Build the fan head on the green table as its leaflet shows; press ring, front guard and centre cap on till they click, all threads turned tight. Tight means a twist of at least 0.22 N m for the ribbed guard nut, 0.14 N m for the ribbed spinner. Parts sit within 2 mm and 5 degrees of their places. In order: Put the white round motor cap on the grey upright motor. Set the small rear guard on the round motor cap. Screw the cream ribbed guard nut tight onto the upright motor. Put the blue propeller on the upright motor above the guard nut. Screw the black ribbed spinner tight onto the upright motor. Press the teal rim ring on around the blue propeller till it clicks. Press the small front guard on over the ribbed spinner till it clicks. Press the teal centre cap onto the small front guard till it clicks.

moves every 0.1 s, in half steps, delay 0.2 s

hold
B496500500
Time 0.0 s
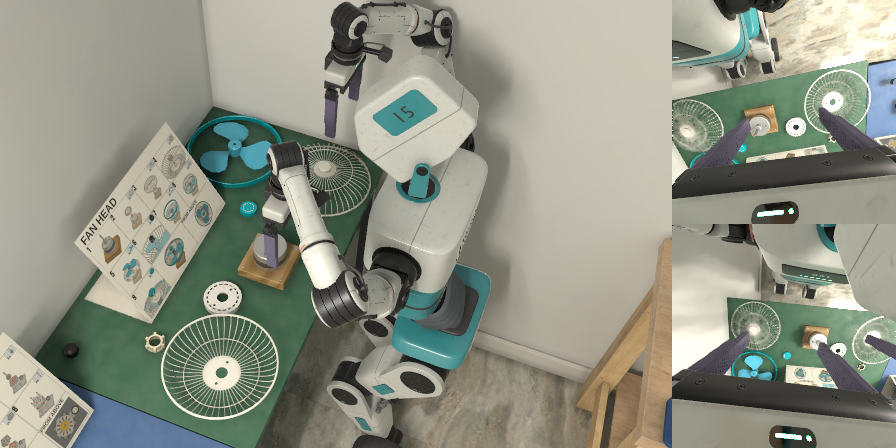C553 R519805562500600500459500409128e571772604 L488832490500600500459500409128e514782422

B486500500
B478500500
B480500500
hold
B499500503
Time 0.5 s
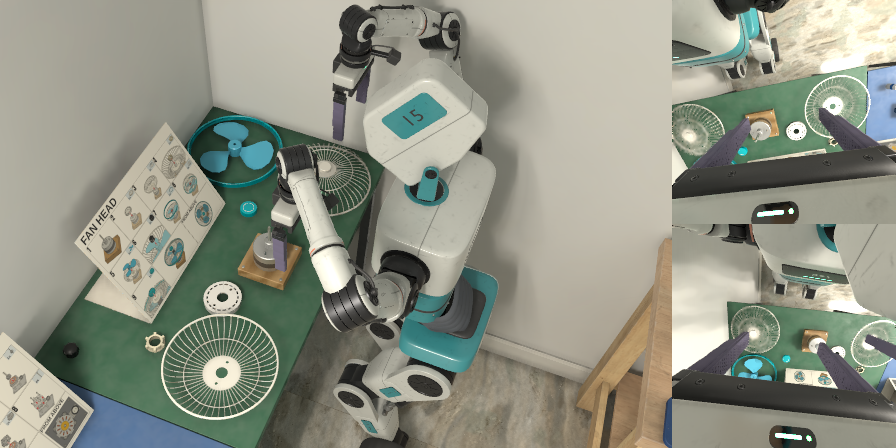C553 R525805559500600500459500409128e575772602 L494832488500600500459500409128e518782420

B502500508
B501500514
B500500519
B500500524
B500500529
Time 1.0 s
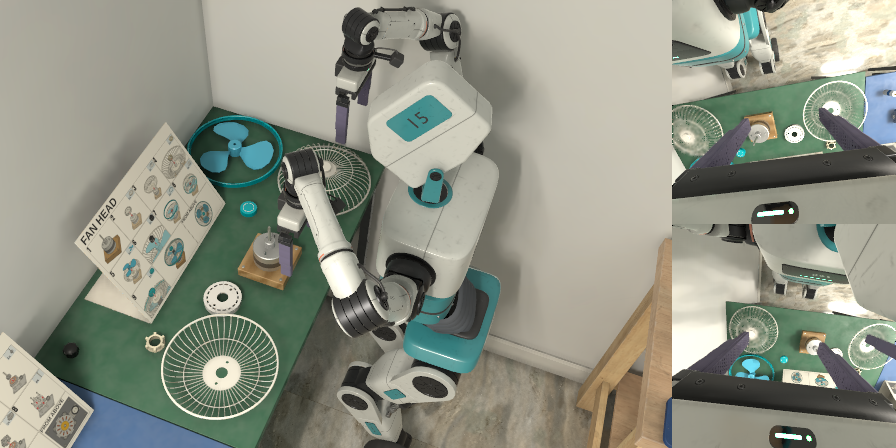C553 R524805557500600500461500408128e575772601 L496832485500600500462500408128e523782417

B500500534
R501500498 L501500498 B500500538
B500500542
B500500547
B500500552
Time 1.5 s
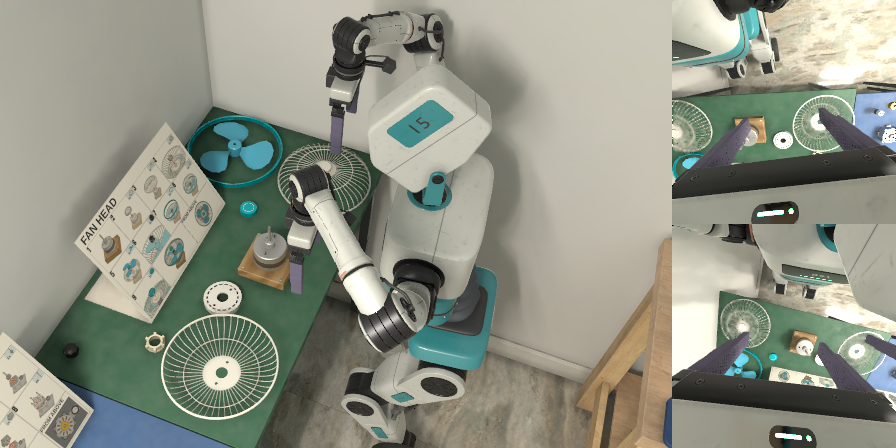C553 R519805548500600500473500404128e565772599 L500832473500600500474500404128e534782410

B500500555
B500500559
B500500563
B500500566
L503500499 B500500569
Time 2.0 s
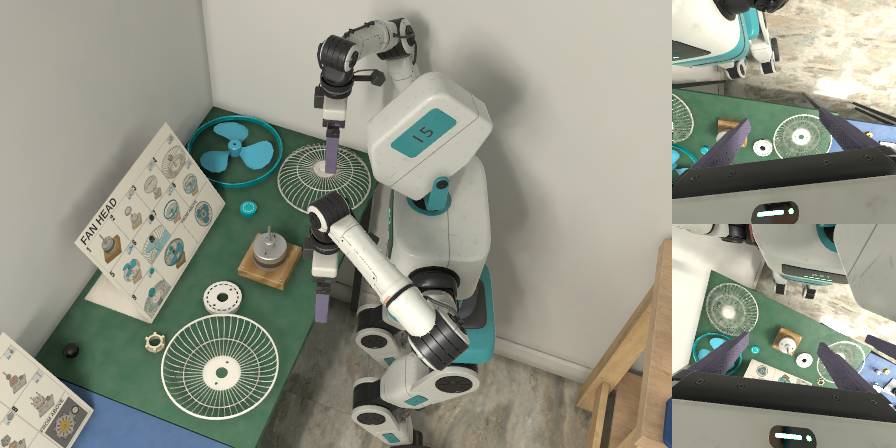C553 R512805534500600500494500400128e547772593 L509833456500600500495500400128e556782402

B500500572
B500500575
B500500577
R501500498 B500500578
B500500580
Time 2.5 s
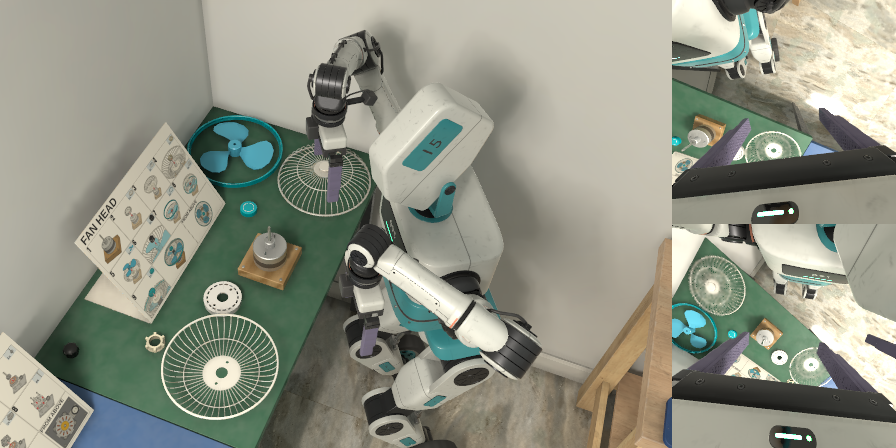C553 R509805513500600500522500402128e527772579 L528833437500600500522500403128e586782398

B500500582
B500500583
B500500584
B500500584
B500500584
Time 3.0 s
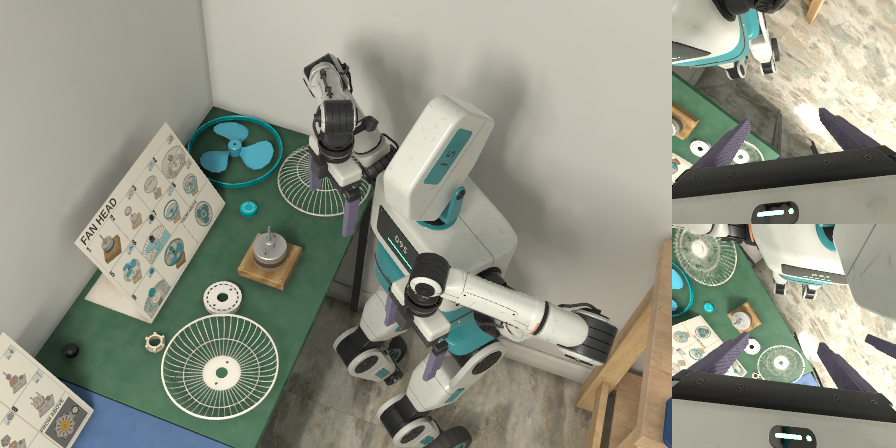C553 R512805489500600500551500414128e508772558 L554833423500600500552500414128e621782404

B500500584
B500500584
B500500583
B500500581
B500500580
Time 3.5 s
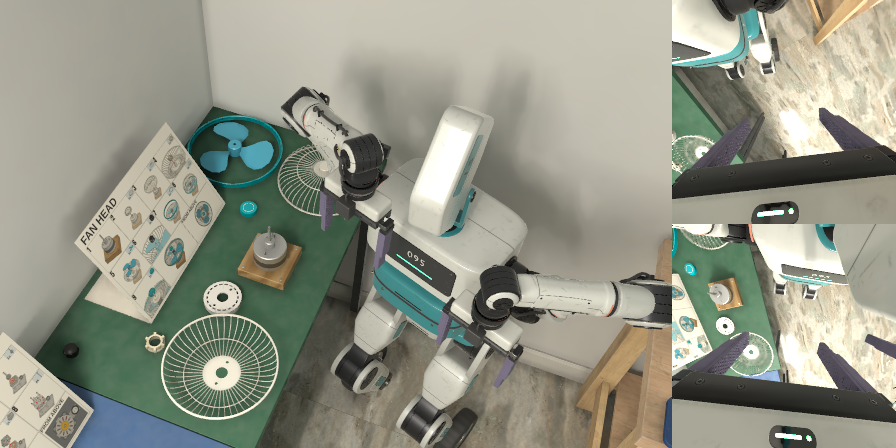C553 R523805466500600500576500435128e497772531 L584833418500600500577500436128e654782421

B500500578
B500500576
B500500574
B500500572
B500500569
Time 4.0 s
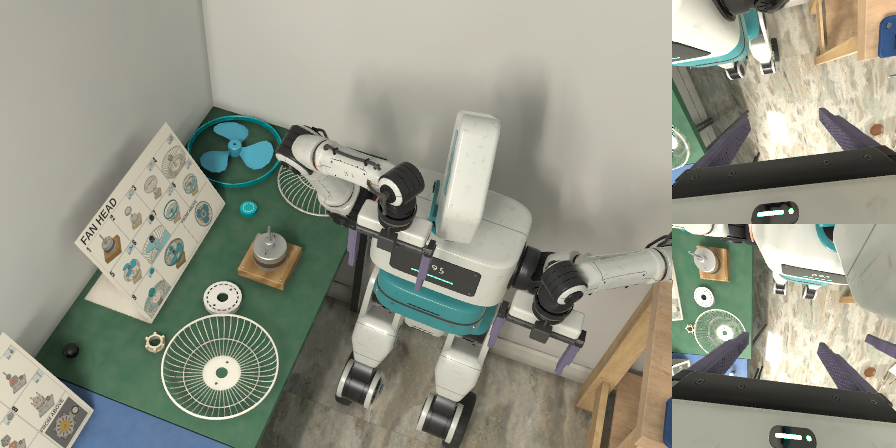C553 R540805450500600500592500461128e496772503 L612833422500600500592500462128e678782447

B500500565
R498500499 B500500561
B500500558
B500500555
B500500550
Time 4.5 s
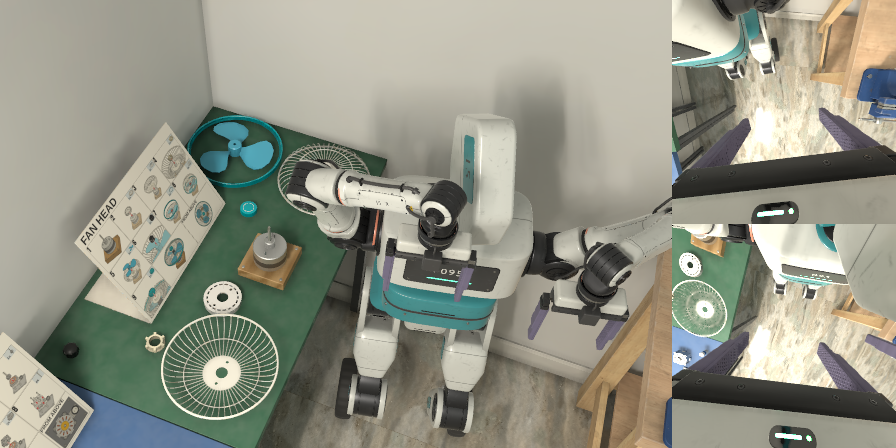C553 R556805440500600500599500486128e501772480 L634833431500600500599500486128e691782473

B500500546
L498500499 B500500542
B500500537
B500500532
B500500527
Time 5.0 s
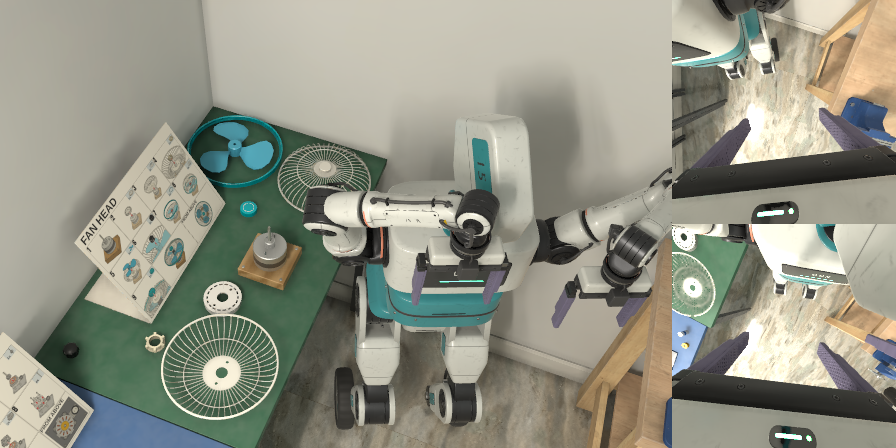C553 R570805436500600500600500504128e508772464 L647833441500600500600500505128e697782494

B500500522
B500500517
R497500501 L499500497 B500500513
B500500508
B500500502
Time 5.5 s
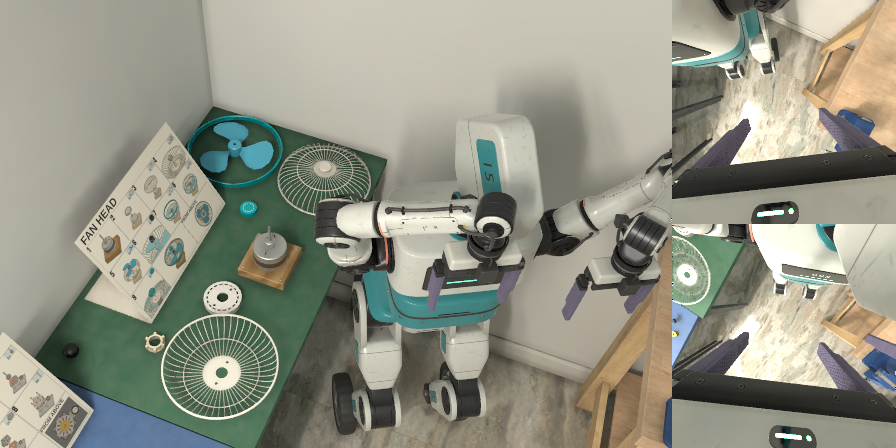C553 R576805435500600500599500513128e513772457 L653833447500600500599500513128e698782505

B501500496
B502500490
L500500500 B504500485
B505500479
B506500474
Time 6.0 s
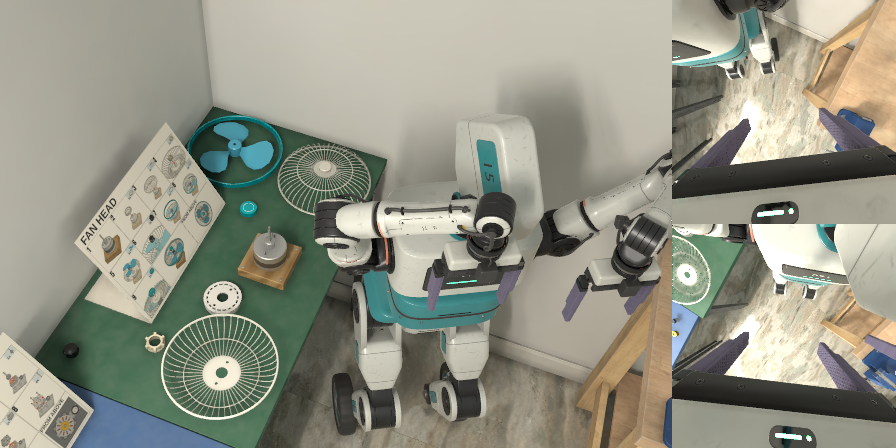C553 R575805435500600500599500512128e513772457 L652833445500600500599500512128e698782504

B507500468
B508500463
L499500497 B510500458
R498500499 B511499453
B512499448
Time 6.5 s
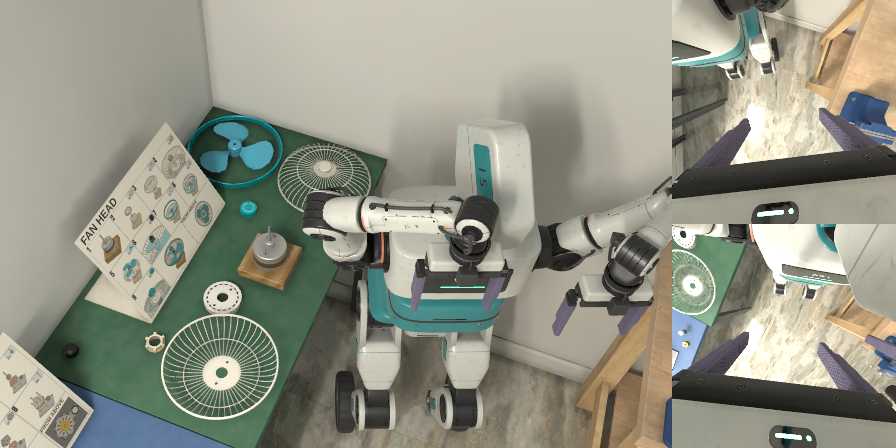C553 R567805433500600500600500500128e507772461 L644833434500600500600500500128e697782488

B512499443
B513500439
B514499436
B516499433
B517499429
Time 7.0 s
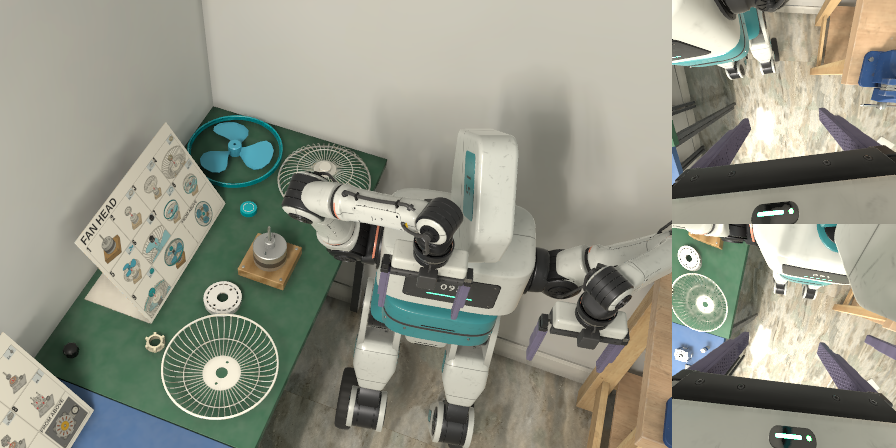C553 R552805431500600500598500481128e499772472 L629832418500600500598500481128e689782459

B517499426
B517499424
B517499421
B518498419
B519498418
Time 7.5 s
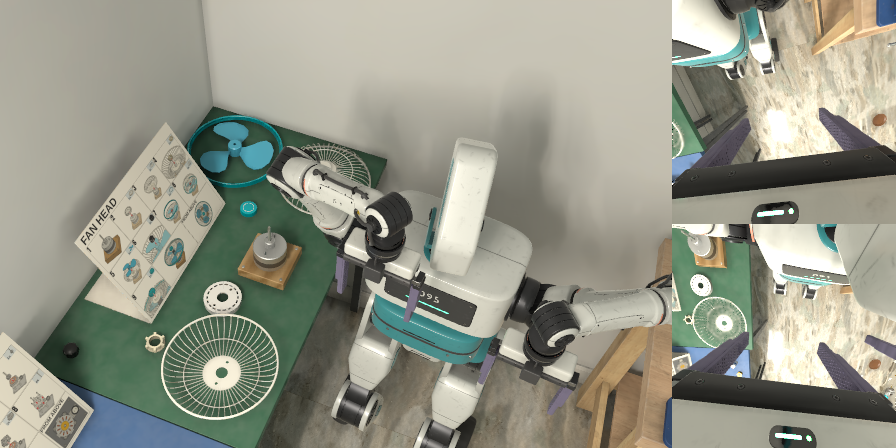C553 R529805435500600500588500452128e492772488 L598832399500600500588500452128e671782423

L497500501 B519499418
B518499417
B518498416
B519498416
B519499417
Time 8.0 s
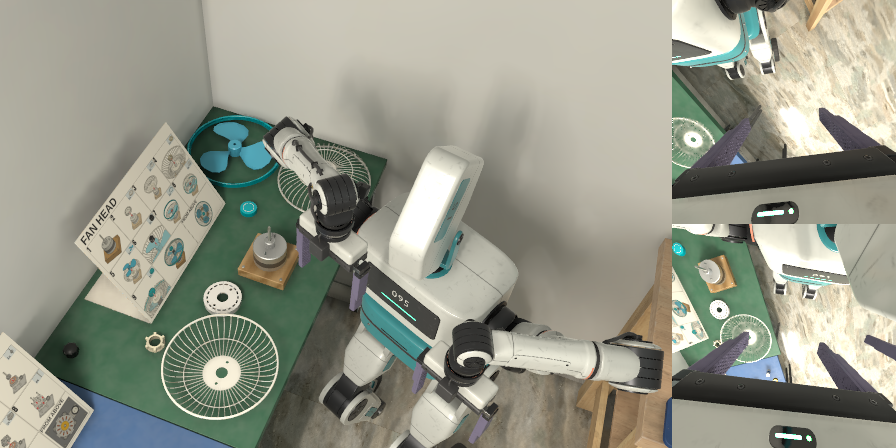C553 R510805445500600500570500429128e489772508 L565833390500600500570500429128e639782390

B519499418
B518499420
B517499422
B517499423
B517499425
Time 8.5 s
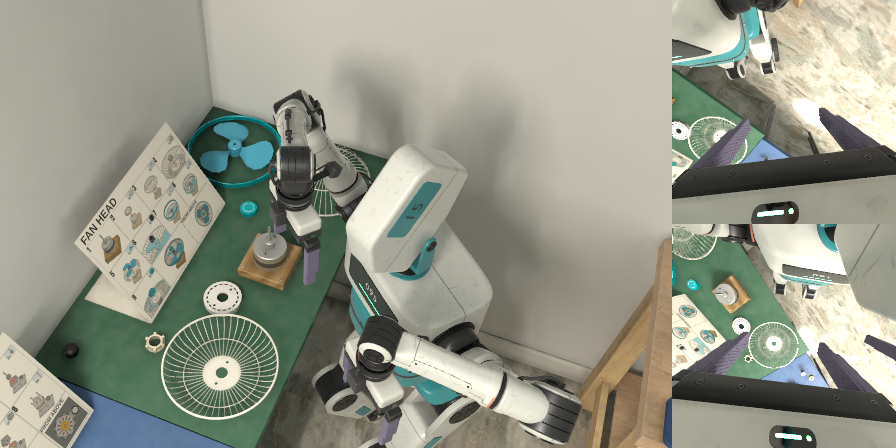C553 R491805463500600500541500409128e493772528 L525833393500600500542500409128e597782369

B516499429
B515499433
B515499436
B514499439
B513499443
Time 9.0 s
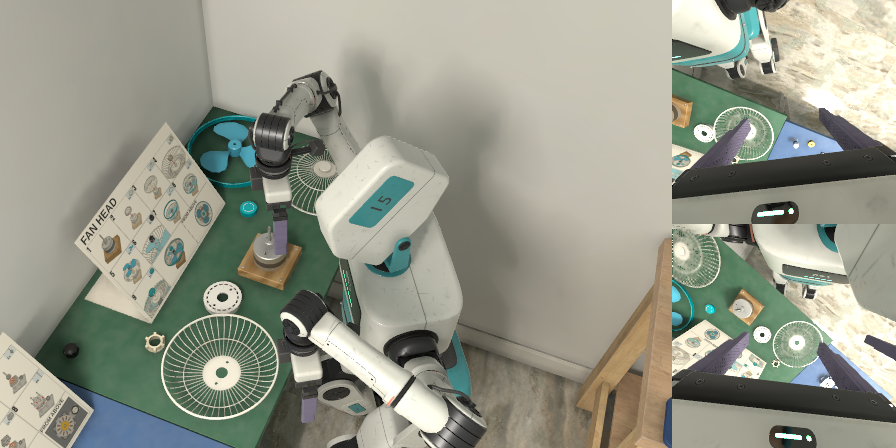C553 R482805482500600500515500401128e502772544 L495832406500600500515500401128e557782362

B512499448
B511500453
L501500498 B509500458
B508500463
B507499468
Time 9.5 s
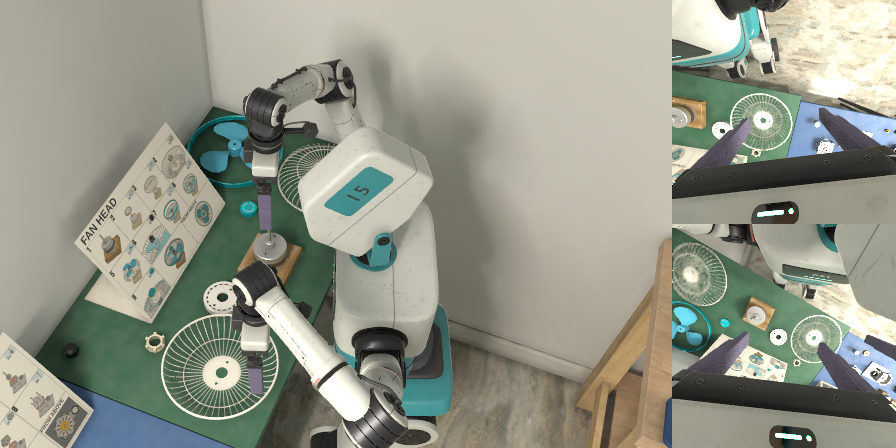C553 R478805497500600500494500400128e511772555 L475833420500600500495500400128e526782365

B506500473
B505500478
L501500498 B504500484
R501500498 L501500498 B502500491
B501500496
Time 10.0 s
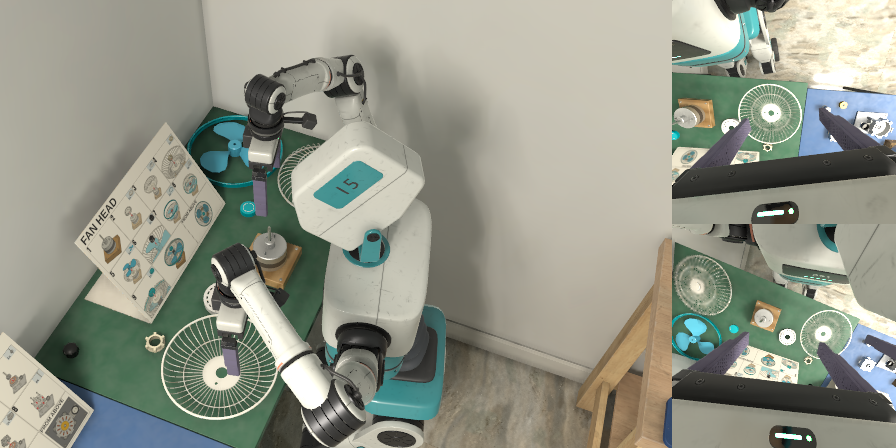C553 R478805505500600500484500401128e517772559 L467833428500600500484500401128e510782368

hold
hold
hold
R484522497500506500489
R466548495500514500500
R452568492500520500500
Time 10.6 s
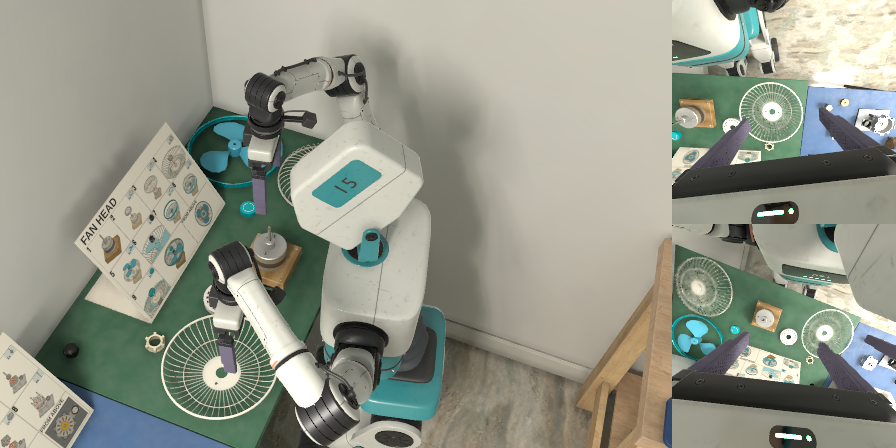C553 R478805506500600500482500402128e518772560 L466833429500600500483500402128e508782369

R444580491500526500500e475512500
R440586490500526500500e472512497
R440586490500526500500e466516495
R440588490499526502500e465518492
R443588489499526502500e463520490
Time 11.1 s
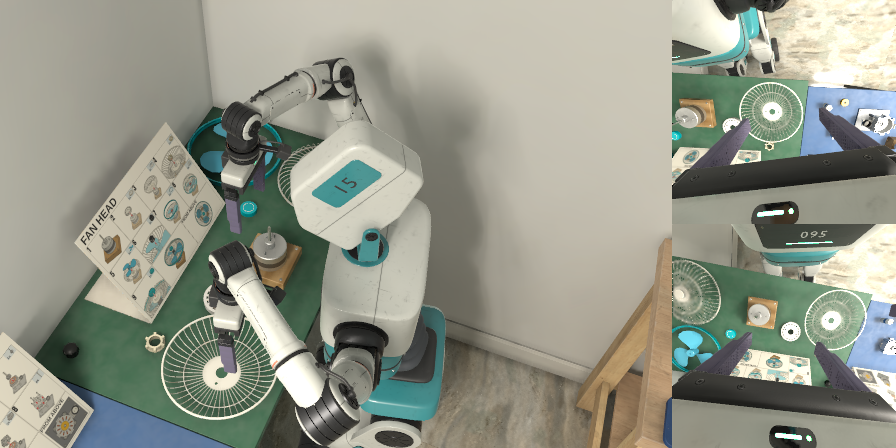C553 R465824504500600500463500407117e511775560 L466832429500600500483500402128e508782369

R448590491499524502500e463520490
R456596493499522502500e465522490
R466598495499520502500e468524495
R474600495499518502500e470524496
R486602497498514499500e470524500
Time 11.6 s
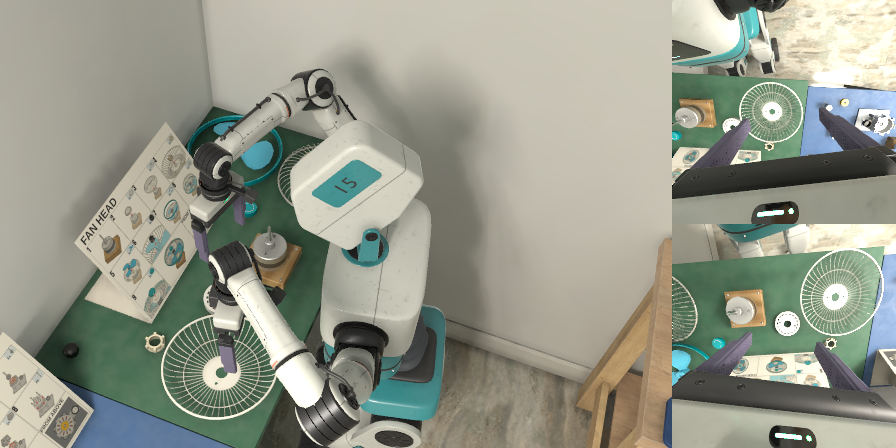C553 R450849501500600500442500418117e500781557 L466833429500600500483500402128e508782369

R494604500500512500500e464538511
R498606499499512502500
R501604498499510502500
R500598500499508502500
R500592500500506500500e474528491
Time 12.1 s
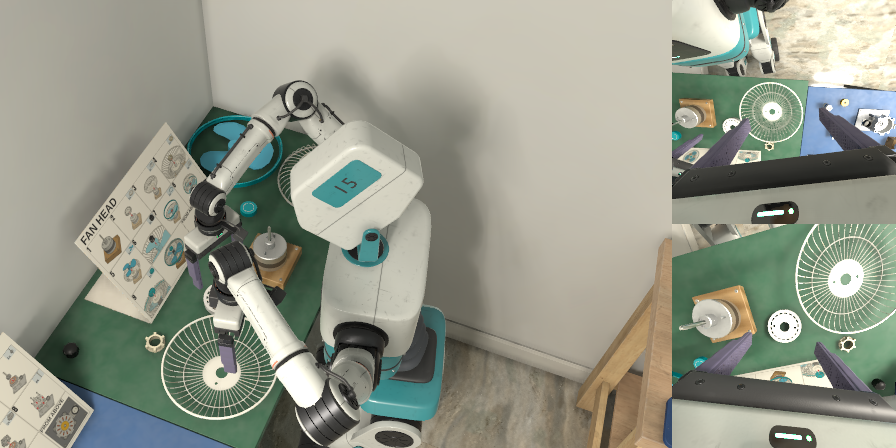C553 R446879500500600500431500428117e490790557 L466833429500600500483500402128e508782369

R500574500500504500500e479522488
R500552500e484518492
R500526500e492510497
R500508500e498502499
hold
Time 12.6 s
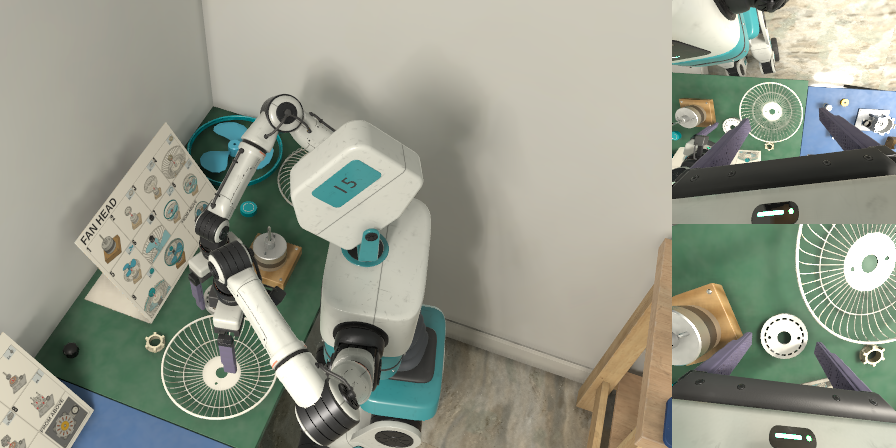C553 R446901500500600500427500431117e484798555 L466832429500600500483500402128e508782369

hold
R501514498
R501528498
R501532498
R501528498
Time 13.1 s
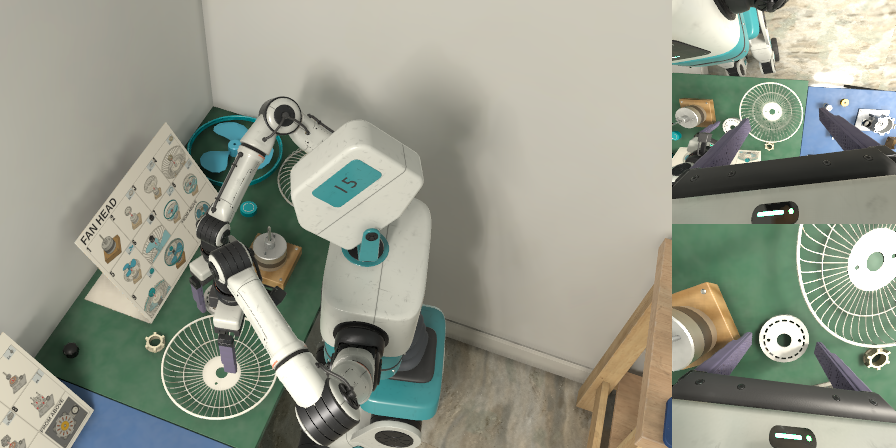C553 R446903500500600500427500431117e483799554 L466833429500600500483500402128e508782369

R500516500
hold
hold
R502500501500500500460
R500500500500500500460
R500500500500500500460
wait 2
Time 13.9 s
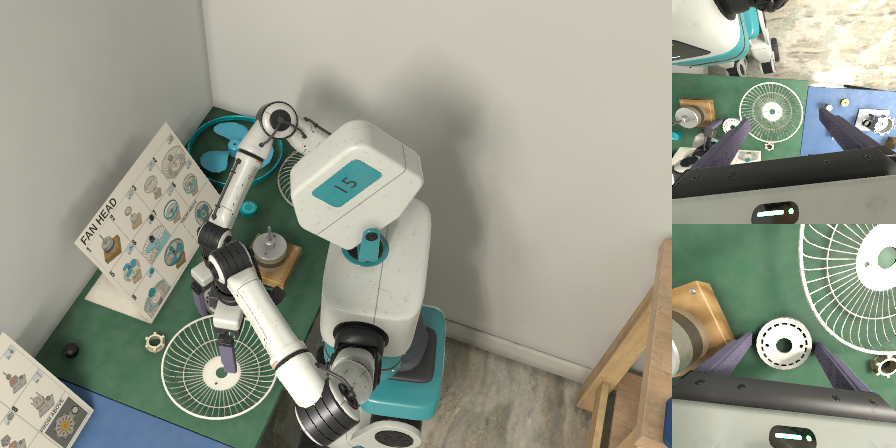C553 R447909500500600500427500431117e481801553 L466833429500600500483500402128e508782369

R500500500500500500460
R500500500500500500490
R500500500500500500490
R500500500500500500490
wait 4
R500472500
R500442500e522472510
R500416500500498500500e530464512
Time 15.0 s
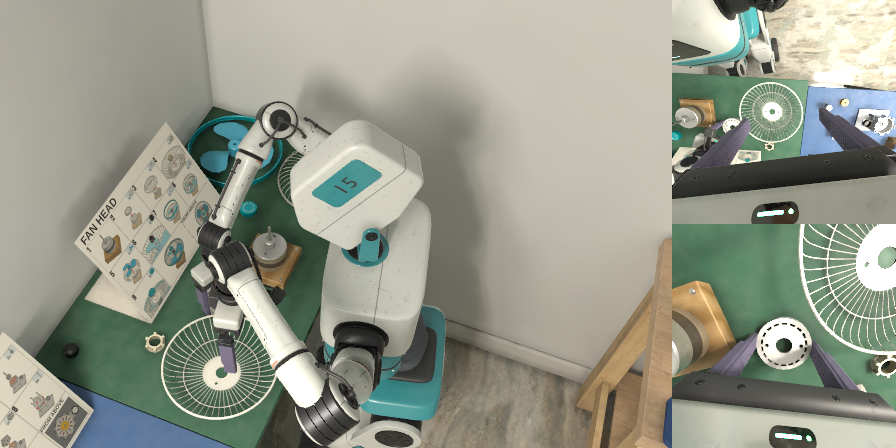C553 R447909500500600500427500431096e481801553 L466833429500600500483500402128e508782369

R500402500500494500500e533464515
R506396506501492498500e535464521
R516400516501492498500e540464526
R533412533500488500500e549468542
R551428549500486500500e558474558
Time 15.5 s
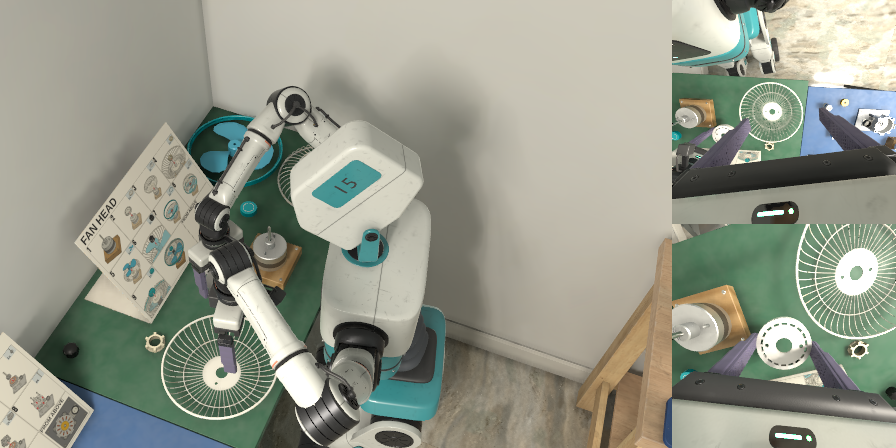C553 R447886500500600500430500428096e489792558 L466832429500600500483500402128e508782369

R561444561501484498500e564482566
R568456568501484498500e566492571
R571464571501484498500e570500573
R571472569503482499500
R563494562503484499500
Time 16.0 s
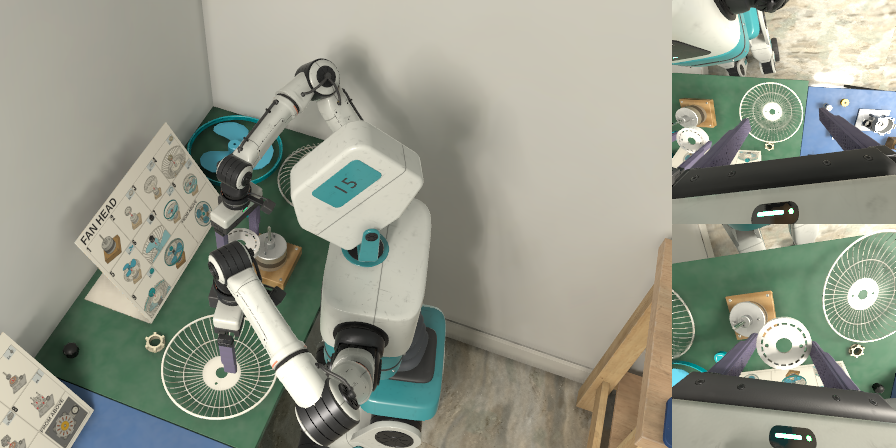C553 R461867514499600499441499420096e506786574 L466833429500600500483500402128e508782369

R551516549501488498500
R528540529501492496500
R509554510
R500560500e484508499
R500560500
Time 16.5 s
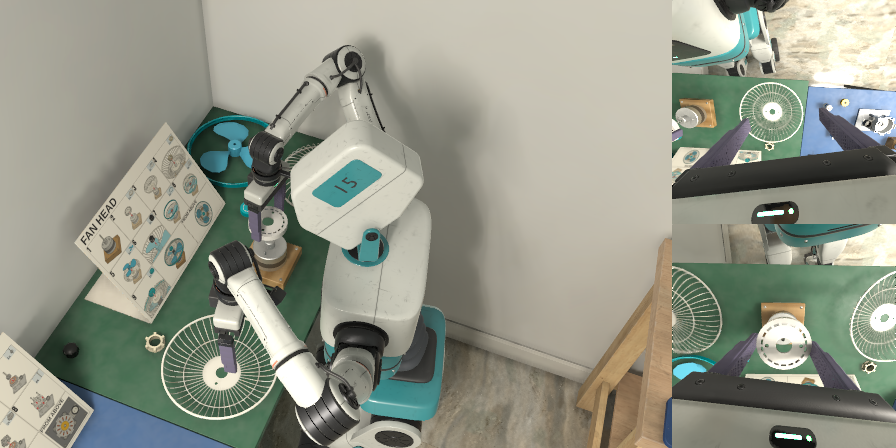C553 R476868529499600499452499413096e519791590 L466832429500600500483500402128e508782369

R500554500
R500544500
R500524500
hold
R500500500
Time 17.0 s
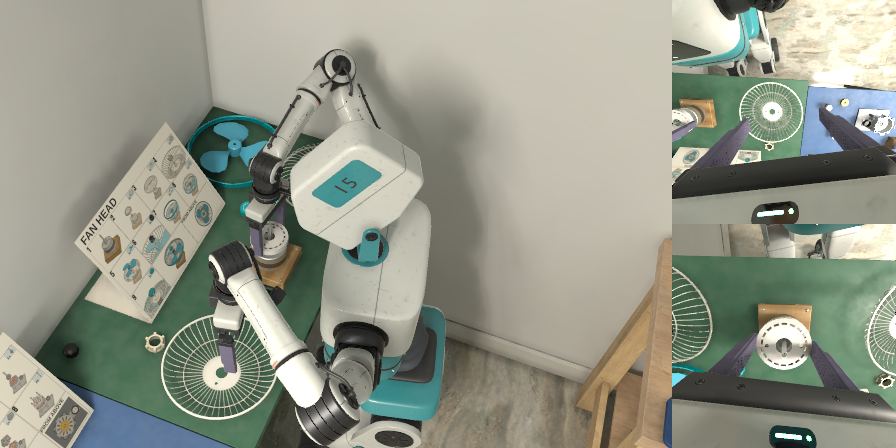C553 R476882529500600500452500412096e514795590 L466832429500600500483500402128e508782369

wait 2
R500502500
R500506500
R500508500
R500510500
R501510498
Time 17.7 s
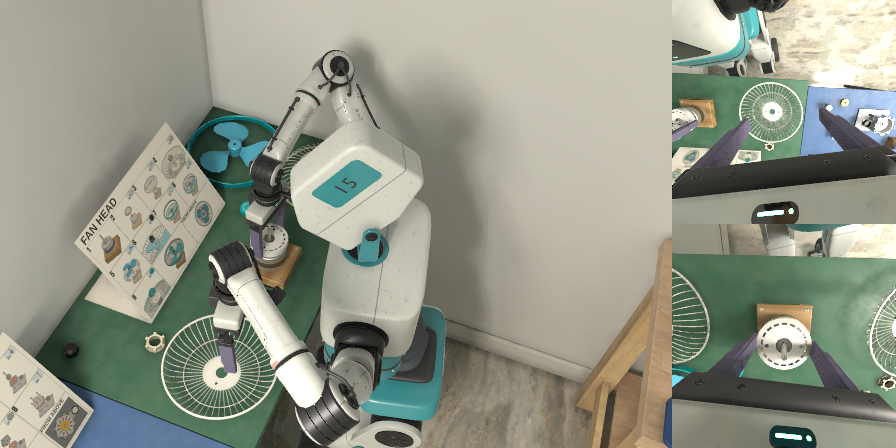C553 R476884529500600500452500412096e513795590 L466833429500600500483500402128e508782369

R500510500
R500510500
R500510500
R500508500
R500508500
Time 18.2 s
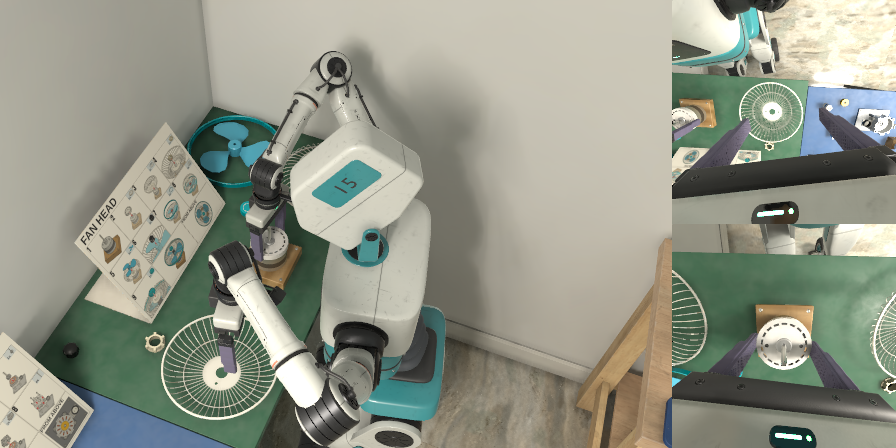C553 R476887529500600500452500412096e512796590 L466833429500600500483500402128e508782369

R500510500
R500510500
R500510500
R500508500
R500506500
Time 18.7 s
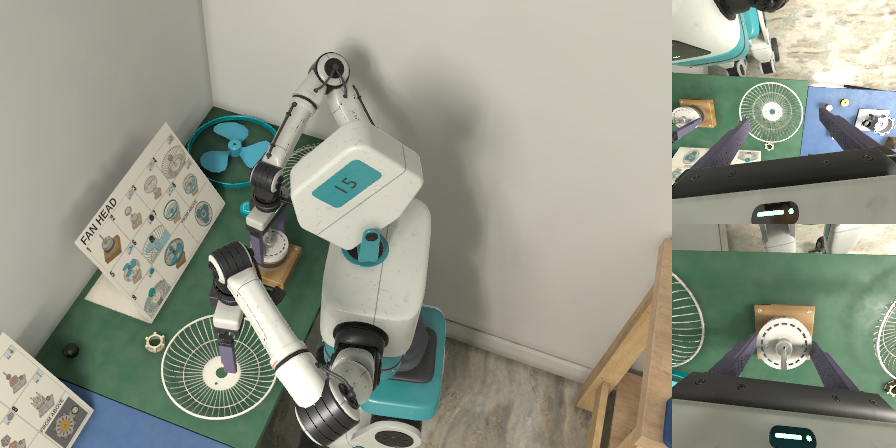C553 R476890529500600500452500412096e511797590 L466833429500600500483500402128e508782369

hold
hold
R500502500500500500516
R500500500
hold
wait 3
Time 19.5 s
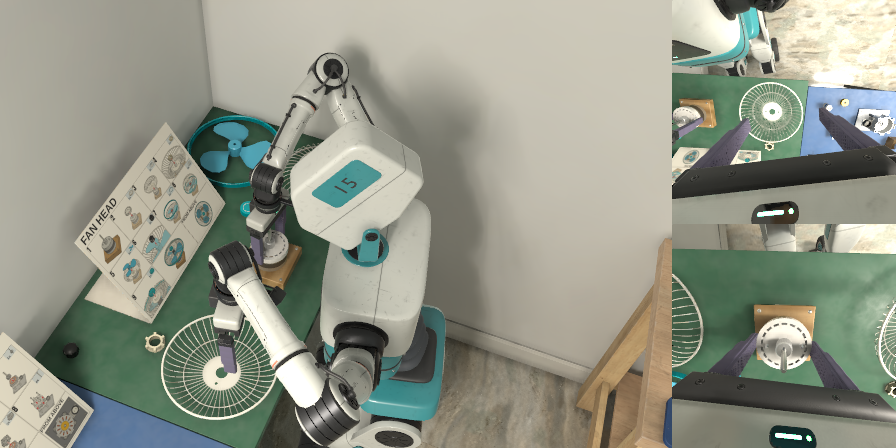C553 R476891529500600500452500412096e511797590 L466833429500600500483500402128e508782369

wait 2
L501500498
L498500493500498500500
L494500481501494503500
L491500470502490505500e518512479
L490502456502486505500e526516473
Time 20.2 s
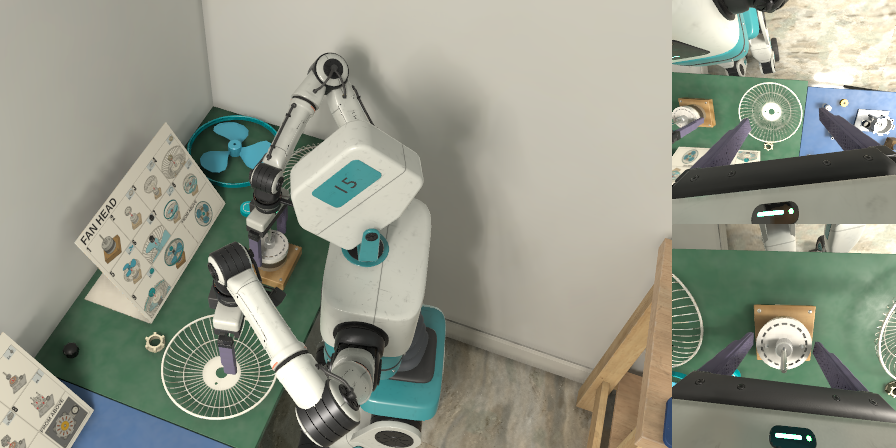C553 R476891529500600500452500412112e511797590 L465833428500600500484500401128e508783369

L489504446504482506500e528526467
L488508437507480504500e531536460
L490514431507478504500e532544456
L492522430507478504500e530552455
Re503492497 L492532430509480503500e528560455
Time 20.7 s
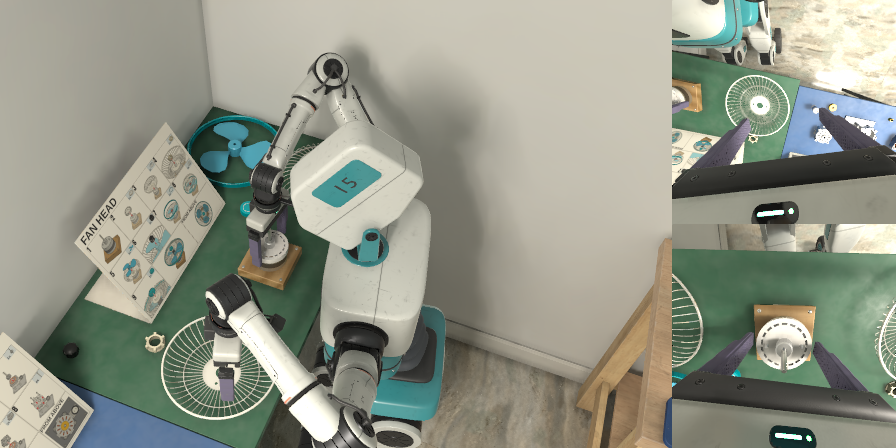C553 R476891529500600500452500412112e511797590 L462833416495600505498504400128e514789360

L493540434510482501500e522568455
L494550443511484499500e512576458
L492558455510486497500e502580463
L490562469508492496500e491580470
L487566483508496496500e481580476
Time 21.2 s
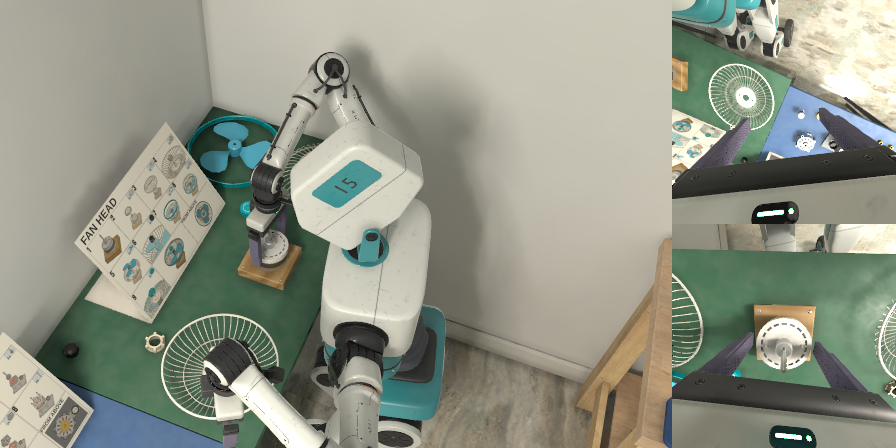C553 R476891529500600500452500412112e511796589 L460845396491598515517516403128e521808347

L485568499506500496500e470578483
L483564513503506497500e459574490
L481558525501510498500e448568497
L479552535498512499500
L480546540496516501500e437550512
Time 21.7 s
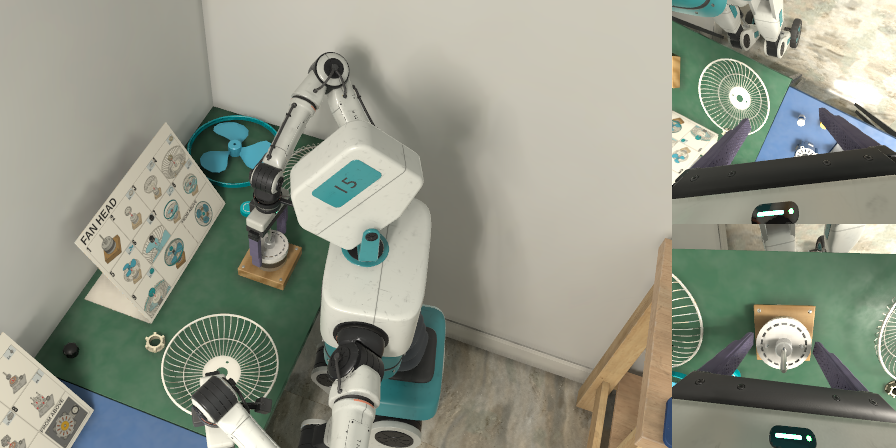C553 R476891529500600500452500412112e511796589 L456863395495597522518522404128e514830341

Re497494497 L479536543495516502500e437536517
L479528543492516504500e438524519
Re503502499 L479520542490516505500e442514522
L483516538490516505500e449508520
L486512533491514508500e459500520
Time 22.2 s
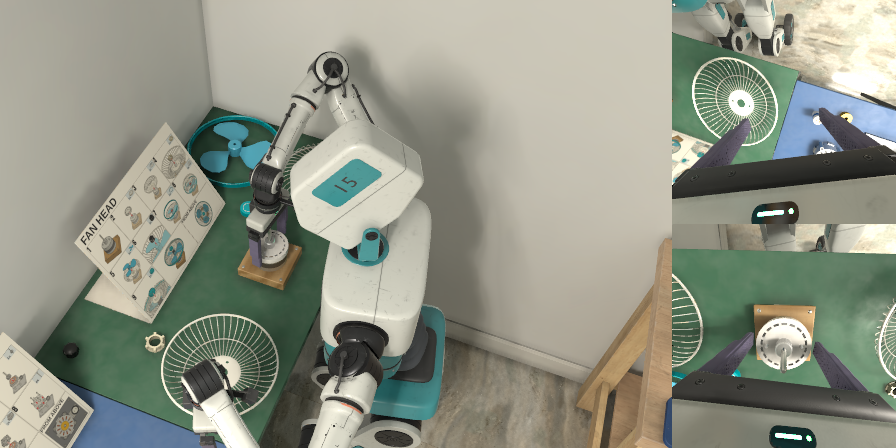C553 R476891529500600500452500412112e511795589 L450873407496599517503517401128e497843345

L489508526492512506500e467498516
L491504520494510504500e474498514
L493504514494506504500e482498509
L497502509497504503500
hold
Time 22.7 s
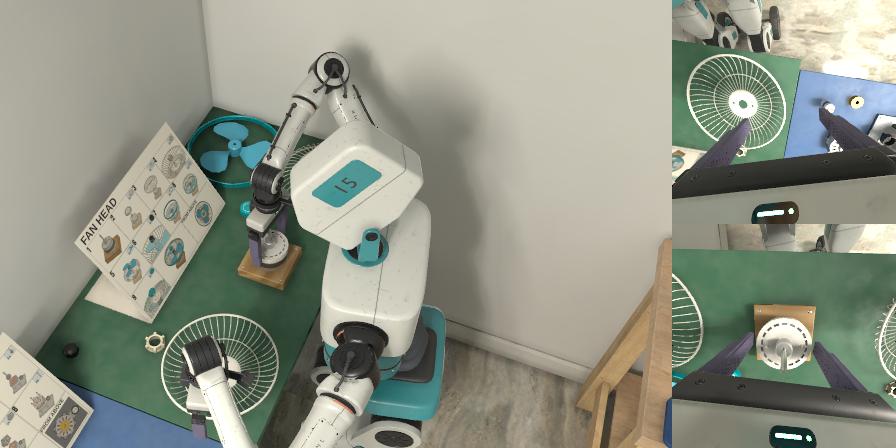C553 R476891529500600500452500412112e511796589 L447876414493599510491509401128e485843350

hold
hold
R500474500 L501474498498500499460e490486503
R500446500e511492499 L501446498497500497460e482468511
R502432501500498500500e526488505 L500432500497500497460e478456516
R502430501500496500500e529486502 L499428502497500497460e485442514
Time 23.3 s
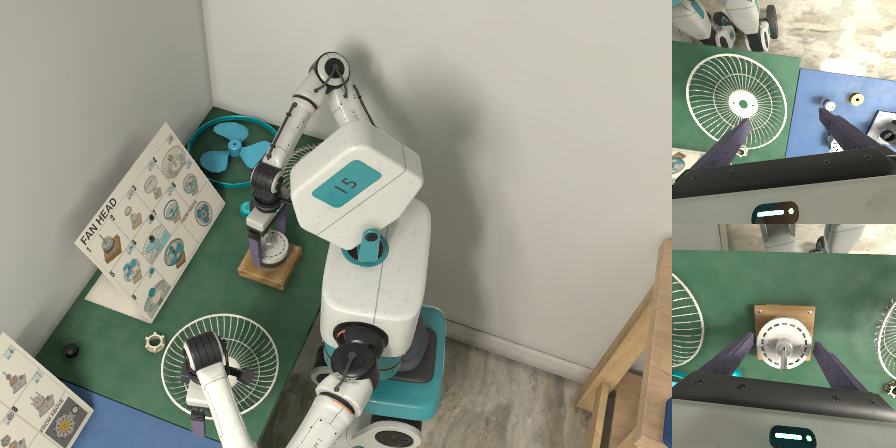C553 R476889529500600500452500412112e512795589 L446874415492599508489507401128e483842351

R496428492500494500500e521484494 L499444502497500497460e497436509
R486428474500490500500e498474476 L497502501496500494460e508462501
R477438450501486498500e475470455 L496560501494500494462e508498494
R464466426501484498500e452472437 L496592499495502496500
R458496414500484500460e435480425 L498600499497502497500
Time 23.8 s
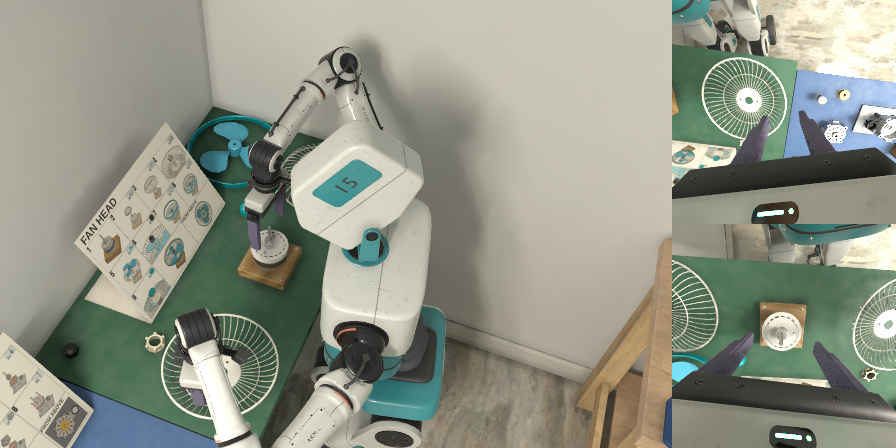C553 R475871527499600500455500411112e517790588 L446860416495600505489504401055e481829354

R455512409500484500460e432490422 L500598500497500497500
R456520407497484501460e434500420 L500588500
R457526409497484501460e438508422 L500568500500500500500
R458532414499484502460e442516423 L500544500
R462550421499484502466e444526428 L500522500
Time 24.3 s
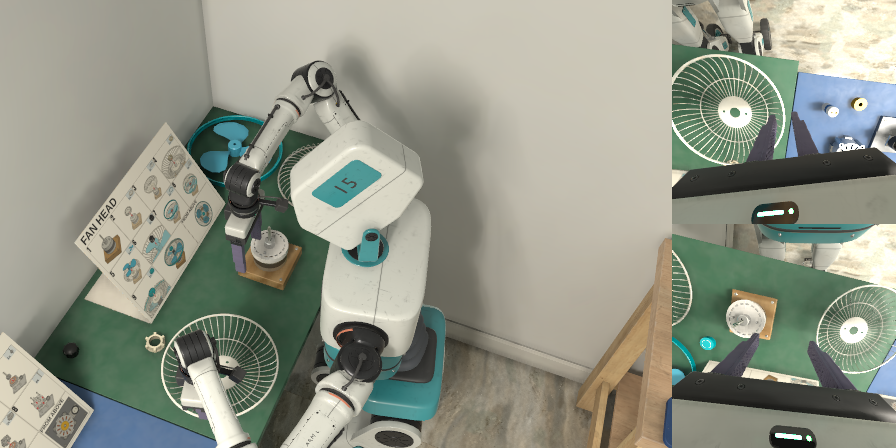C553 R465866506500600501469501405091e500786567 L446885415500600500489500401028e483835352

R466568433497484501500e449532440 L500506500500500500500
R475584455497486501500e457536458
R485588476497490501500e467536474
R493572489499494502500
R499548497499496502500
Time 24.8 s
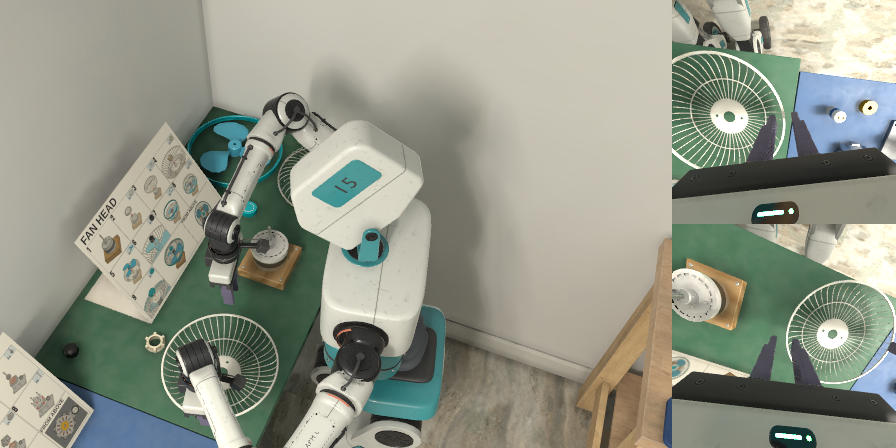C553 R454882484501600501485501401028e485793548 L446893415500600500489500401028e484837351

R500522500
hold
R499500502
hold
hold
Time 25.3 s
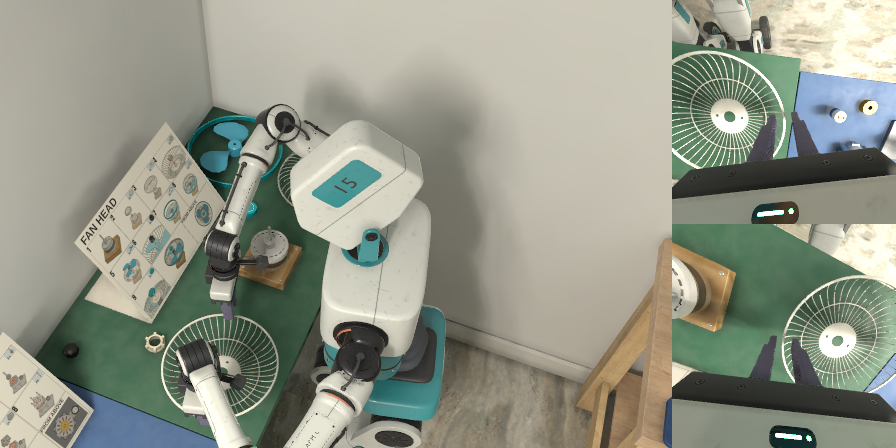C553 R454893482500600500489500401028e482798546 L446893415500600500489500401028e484837351

R500514500 L500514500
R500528500 L500530500
R500534500 L500534500
R500528500 L500526500
R500516500 L502514501
